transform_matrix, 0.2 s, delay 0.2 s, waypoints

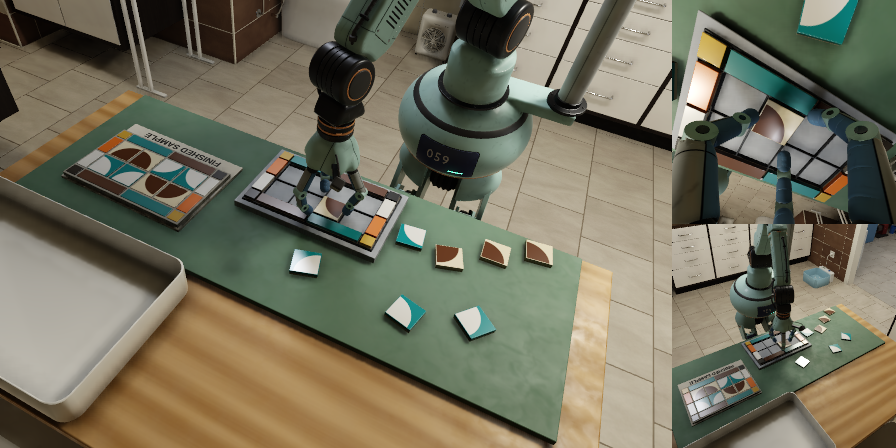R 431 -146 900, 3 0 -100, 0 -100 0, 63, tips 0 -40 147, 34 19 147, -34 20 147. Base. Camera 1034 91 1516, -65 -23 -72, -42 90 9
matrix: 1.000 0.000 0.026 0.431 0.000 -1.000 0.001 -0.146 0.026 -0.001 -1.000 0.900; gripper: 0.063; thumb: 0.000 -0.040 0.147; index: 0.034 0.019 0.147; middle: -0.034 0.020 0.147
base: 0.000 0.000 0.000

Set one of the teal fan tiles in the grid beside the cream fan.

matrix: 1.000 0.000 0.028 0.432 0.000 -1.000 -0.003 -0.146 0.028 0.003 -1.000 0.902; gripper: 0.070; thumb: 0.000 -0.043 0.147; index: 0.037 0.022 0.146; middle: -0.037 0.021 0.146
